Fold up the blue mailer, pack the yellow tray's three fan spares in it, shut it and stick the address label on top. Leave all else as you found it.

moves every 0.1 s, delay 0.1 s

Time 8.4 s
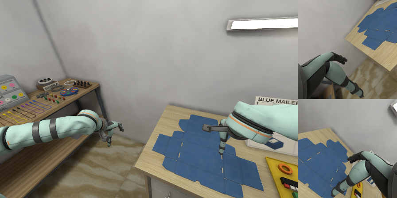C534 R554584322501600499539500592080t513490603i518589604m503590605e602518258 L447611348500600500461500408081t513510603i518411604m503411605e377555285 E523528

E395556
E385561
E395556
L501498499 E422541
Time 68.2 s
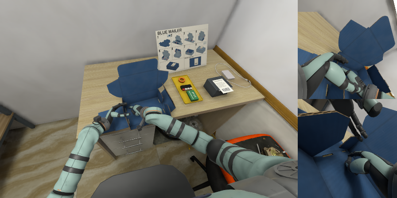C552 R483652341486598516439479577000t527566580i525598599m504534553e566613279 L473626334595504532532470410075t513502604i518419605m504409604e425620226 E488547

R500512491 L498508498m492496498e496500498
R500512493 L498507499498500499500m493498499e497500499
L499505501m493498499
Lm493499500
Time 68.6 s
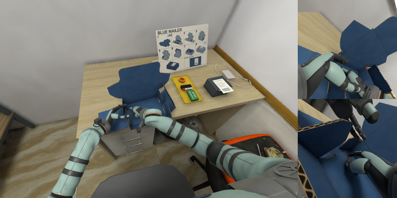C553 R483652339487598516440480578000t527566580i525598599m504534553e567614277 L473627332594504533533469411074t513502604i518419605m504412604e424620225 E488547

Lm493499500
Lm493500500
Lm493500500
L500501502498500499500m494500499
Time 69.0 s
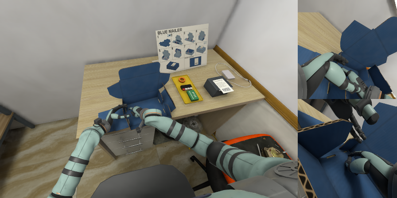C553 R483652339487598516440479578000t527566580i525598599m504534553e567614277 L473627332594504533533469411072t513502604i518419605m503416605e424620225 E488547

L500498504498499499500m495500499
Ri499463506 L500494509498497499500e506500505
L499491514498494499500m497499500e508500508
L499490519497491498500e517501510
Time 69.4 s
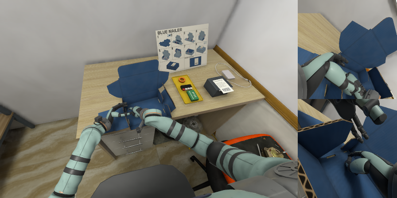C553 R483652338487598516440479577000t527566580i525597599m504534553e567614277 L473624336592503538537468413071t513502604i518419605m500418605e427620227 E488547

L498490522496489498500e525502511
L496491522494491498500m499499500e518500515
L493492521492495498500m500499500e505498520
R500512492 L492491517492498499500e493496521
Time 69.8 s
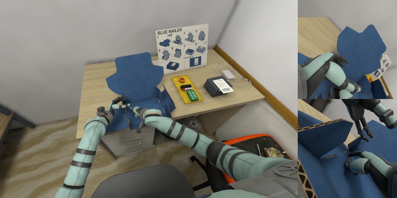C553 R483652338486598516440479577000t527566580i525597599m504534553e567614277 L471620345587504548546460421071t513502604i518419605m499418605e433620233 E488547

R500512488 L491490513493500499500m501500500e483494519
R499512484 L485491506493504501500m504501500e470491516
R499512482 L479494500492506503500m504502500e463489513
R499512480 L477495497491507504500
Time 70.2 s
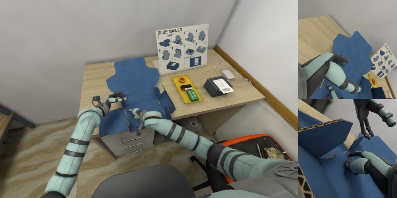C553 R482652334486598516440479577000t527566580i526597600m504534553e567615274 L465617348589511544543451424071t513502604i518419605m502418605e422617240 E488547

R499512479e498503495 L478495497492507504500
R499512481i498464505e498502496 L482496498494506503500
R499513485e497502497 L487497498495504502500
R500513490 L493498499
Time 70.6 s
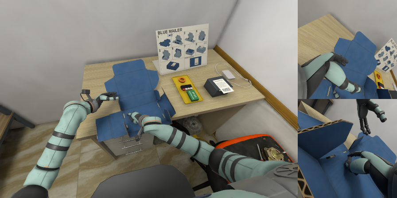C553 R482652328486598516440479577000t527566580i525596600m504534553e568616270 L458616347592520535539446426070t513502604i518419605m503419605e411612244 E488547

hold
hold
hold
L498506503499500500500
L498512506499498499500
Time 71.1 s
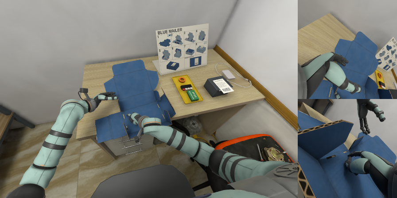C553 R481652328486598516440479577000t527566580i525597600m504534553e568616270 L457616347592520534539445426070t513502604i518419605m503419605e410612244 E488547

Ri498465506 L508514506503495497500
L518515503507492495500
L520514500507491495500
R502512495 L517513498506493497500e523510488
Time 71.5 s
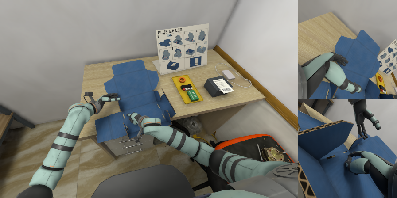C553 R481652328486598516440479577000t527566580i525597600m504534553e568616270 L461623350590513543543447427070t513502604i518419605m503419605e420616241 E488547

L512511495504496498500e510505491
L507508492502498499500e502502491
L505503489504499500500e502503488
Ri499464506 L505500485506499501500e505505483
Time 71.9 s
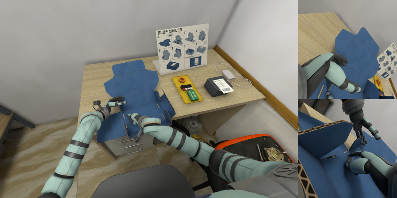C553 R482652328486598516440479577000t527566580i525597600m504534553e568616270 L466627348587508548546451426071t513502604i518419605m505419605e423618236 E488547

L507499482507499501500e505505480
L507499480507500501500
L506501480506502501500
Ri498463506 L506503480506504501500
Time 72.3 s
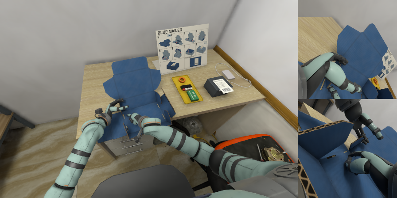C553 R481652328486598516440479577000t527566580i525597600m504534553e568616270 L469626340587505549547462421071t513502604i518419605m507419605e423620228 E488547

L506505481504505500500m496501500
L504506482502506500500m495501500
L504507484500506500500
L503507486498505499500m494500500
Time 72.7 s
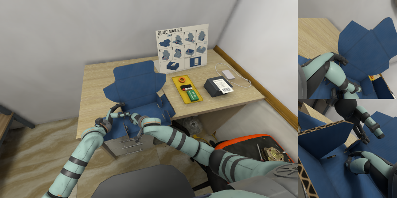C553 R481652328486598516440479577000t527566580i524597600m504534553e568616271 L471627333590503543542469415070t513502604i518419605m507421605e416618225 E488547

L501506492498504499500m493499500
Ri499463506 L500504497498502499500m493498500
L500504499m492498500
hold
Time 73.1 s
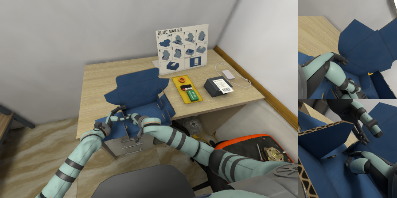C553 R481652328486598516440479577000t527566580i524597600m504534553e568616271 L472627330592503540539470413070t513502604i518419605m507420605e413617224 E488547

R501509496 Lm491498500
R501492496 L500505500
R503475496497497495500 L501505501497501499500
R513476500503489494500i497470501 Lm490498499
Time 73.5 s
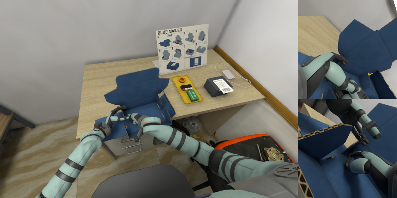C553 R482648327488598514439482577000t527566580i525575606m504534553e568616271 L472627330592503539539470413070t513502604i518419605m506420606e413617225 E488547

R524484504508480494500i500506500
R531486504511474494500i502519498 Lm489497499
R533482501513471494500i500521497 L501505500m489497499
R531475494514470494500i499515497 Lm489497499
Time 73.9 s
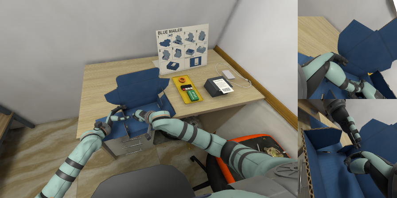C553 R492640328491596525417479551000t527565580i526579605m504534553e587605281 L472627330592504539539471413070t513502604i518419605m505421605e413617225 E488547

R528471487514470494500i499509497 Lm489497499
R521474479514470494500 Lm489496499
R514479472513470495500i500503499
R508488469512472495500
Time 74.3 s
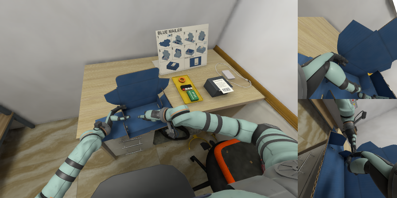C553 R503629322485590541402481505000t527566580i525591602m504534553e604586288 L472626330592504539539471413070t513502604i518419605m504421605e413617225 E488547

R505498470511476496500 Lm489496499
R506515471511486499500 Lm489496499
R507529473511495502500
R502529486507499502500 Lm489495498
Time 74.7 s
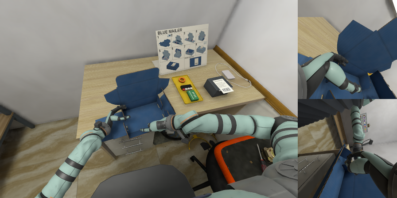C553 R506632309476582551404487475000t527566580i525593602m504534553e609587281 L472626330592504539539471412070t513502604i518419605m503421606e414617225 E488547

R494523502501500500500
R488510516493499498500
R485498525487499497500
R487491528486499496500
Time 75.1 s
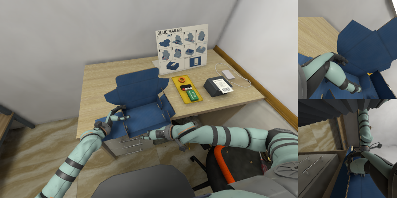C552 R503640311475584549404487474000t527566580i525593602m504534553e604587289 L472626330592504539539471412070t513502604i518419605m503419605e413617225 E488547

R489489527488499497500i499500500 L500508500498501498500
R493493518493499498500m500500501 L501511498505502501500m490496499
R497496508 L501514497512502505500
Ri495501500 L501516497515502506500
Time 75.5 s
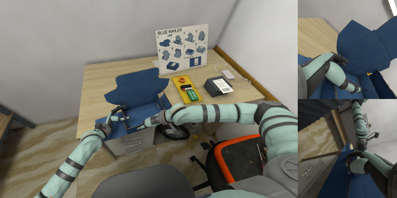C553 R499637319478591536404487474000t527566580i527592602m504534554e599577300 L473627330592504539539481410070t513502604i518419605m503419605e410616226 E488547

R500499501 L501517498515501506500
Ri496500500 L501516499512501504500
Ri495501500 L502515500508501502500
L503513502502501501500
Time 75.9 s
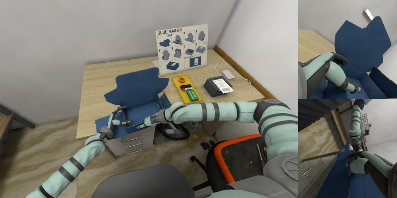C552 R499637320478591536404487474000t527566580i526592602m504534554e599577301 L473631329592503539538509408072t513502604i518419605m503416605e407614232 E488547

R501499501 L504511503m490500500
R510496496501501501500 Lt495500500m490502500
R521493491 L501510502t493500500
R533492493501502502500i501500500 Lt492500500m490505500
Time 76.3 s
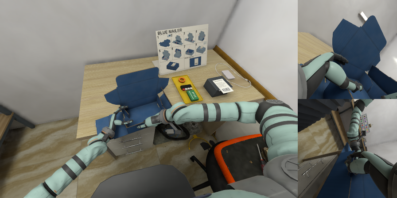C552 R502636318478590537404487474000t527566580i522593602m504534554e604576297 L475632330592504538537512408073t517502604i518419605m504414605e408614233 E488547

R542493500501502502500i502500500 Lt492500500m490505500
R547494505503502501500i502500500 Lt491499500m491506500
R548495507505502501500i502500500 Lt491499500m491507500
R548496508506502501500 Lt495494501i500503501m497503501
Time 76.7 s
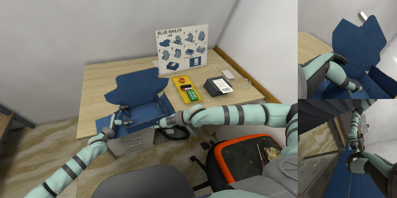C552 R521633318477588542404486477000t527566580i523593602m504534554e617562289 L475632330592504538538512408073t516503605i518419605m504415605e408614233 E488547

R548496509507503501500 Lt497487501i500508501m499504501
R546496510508503501500 Lt498480500i500512501m499507501
R542497508508503501500 Lt497476498i500515500m497510500
R527498506505502500500 Lt496485499i500508500
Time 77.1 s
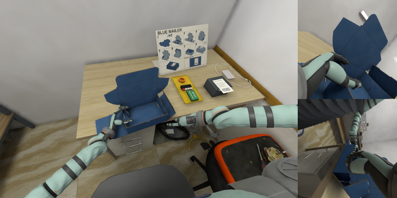C553 R542631321477582552403486479000t527566580i524593602m504534554e624549279 L475633330592505538538511408054t519490606i518429606m508416605e408614233 E488547

R512499503 Lt495499500i500499500
R503499502501500500500 Lt494509501i500493500m495505501
Lt494512501i500491500m495503501
Lt494511500i500493500m495502501
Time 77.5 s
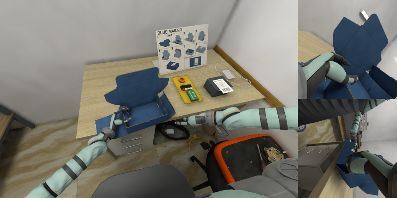C553 R547631322477580556403487480000t527566580i524593602m504534554e625547278 L475633330592504538538510408048t519485606i518430606m509419605e408614233 E488547

Lt494510499i500494499
Lt494509499m495502500
Li500497499m495502500
R499499499 Lt495507499i500497500
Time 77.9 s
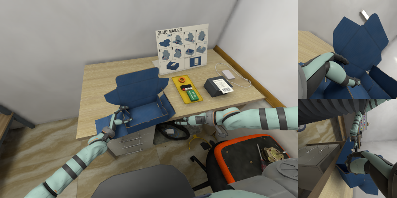C553 R547631322477580556403487480000t527566580i524593602m504534554e625547278 L475633330592504538538510408059t518493606i518424606m509419605e408614233 E488547

Lt495507499m495501500
hold
Li500498500
hold
Lt494505499
Rt500498501i499500500
Rt499486514i498499501m500499510 Lt494505499
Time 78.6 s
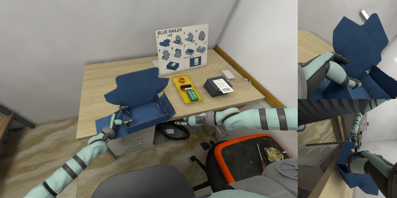C553 R547631322477580556403487480000t527565580i524593602m504534554e625547277 L475633330592504538537510408064t519496606i518421606m509418605e407614233 E488547

Rt495464525i496498502m500509534
Rt491442524i495497502m499535548
Rt488441512i495497501m499554539
Rt489454500i497498501m499548518
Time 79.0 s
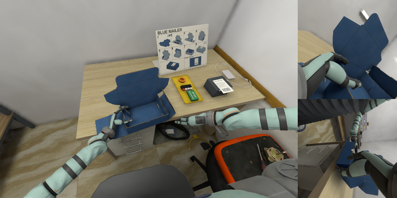C553 R547631322477580556403487480048t520515607i519590604m504561603e625547277 L475633330592504538537510408064t519496606i518421606m509418605e407614233 E488547

hold
Rm500511499
hold
hold
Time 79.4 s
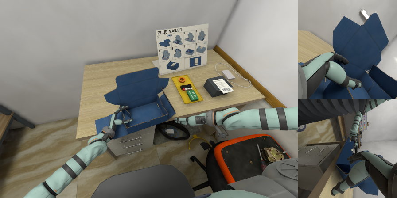C553 R547631322477580556403487480080t513490603i518589604m503589605e625547277 L475633330592504538537510408064t519496606i518421606m509418605e407614233 E488547

Re502503496
hold
R499499499e503506493
Re503506493
